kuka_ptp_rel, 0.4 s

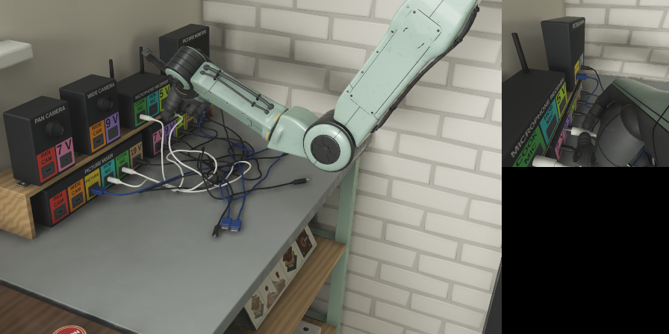R joints 3 22 88 -39 -82 100, 727 -161 124, 54 -6 -84, -10 -99 0, 0, tips 23 41 129, 25 65 131, 9 54 76, -14 52 67. Torso joints 693. Base. Camera -47 1004 707, 39 -80 -46, -90 -45 2

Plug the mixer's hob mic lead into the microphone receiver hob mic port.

PTP_REL {A1 0.14, A2 2.26, A3 -3.06, A4 0.36, A5 -0.21, A6 -0.23}
SET_index({index_x 0.0, index_y 1.0, index_z 0.0})
